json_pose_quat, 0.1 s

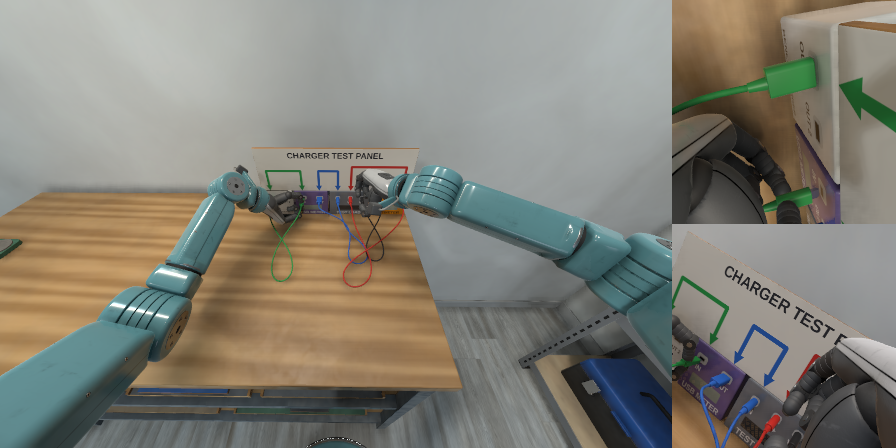R 613 -57 129, 28 34 -90, 91 19 36, 11, tips 18 28 106, 17 65 108, 6 44 74. L 696 91 64, 54 -84 -9, 7 -6 100, 0, tips 18 -36 106, 20 -55 107, 6 -45 64. Base. Head 0 43. Camera 169 0 472, 73 0 -68, 0 -100 0
{"right": {"position": [0.613, -0.057, 0.129], "rotation": [0.007, 0.593, 0.773, 0.225], "gripper": 0.011, "thumb": [0.018, 0.028, 0.106], "index": [0.017, 0.065, 0.108], "middle": [0.006, 0.044, 0.074]}, "left": {"position": [0.696, 0.091, 0.064], "rotation": [0.649, 0.707, 0.217, 0.181], "gripper": 0.000, "thumb": [0.018, -0.036, 0.106], "index": [0.020, -0.055, 0.107], "middle": [0.006, -0.045, 0.064]}, "base": [0.000, 0.000, 0.000], "head": [0.000, 0.750]}

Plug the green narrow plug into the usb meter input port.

{"right": {"thumb": [0.017, 0.029, 0.107], "middle": [0.006, 0.043, 0.074]}, "left": {"position": [0.699, 0.090, 0.064], "thumb": [0.019, -0.039, 0.105], "index": [0.020, -0.052, 0.106]}}
